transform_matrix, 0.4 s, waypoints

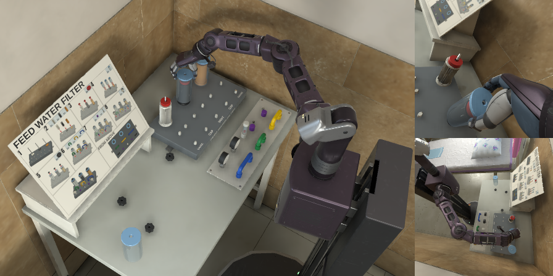R 569 -446 166, 1 0 -100, 95 31 1, 53, tips 14 5 105, 20 70 105, 6 70 105, -9 36 47, -18 35 43. Base. Camera 164 738 1475, 14 -58 -80, -94 -33 7
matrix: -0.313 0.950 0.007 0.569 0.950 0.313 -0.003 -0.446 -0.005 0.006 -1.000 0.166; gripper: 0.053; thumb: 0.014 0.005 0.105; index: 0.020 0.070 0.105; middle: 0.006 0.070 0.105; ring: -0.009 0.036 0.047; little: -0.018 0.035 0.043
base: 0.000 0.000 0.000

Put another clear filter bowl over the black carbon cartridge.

matrix: -0.312 0.950 0.008 0.569 0.950 0.312 -0.004 -0.446 -0.006 0.006 -1.000 0.145; gripper: 0.038; thumb: 0.013 0.021 0.104; index: 0.020 0.062 0.105; middle: 0.005 0.062 0.104
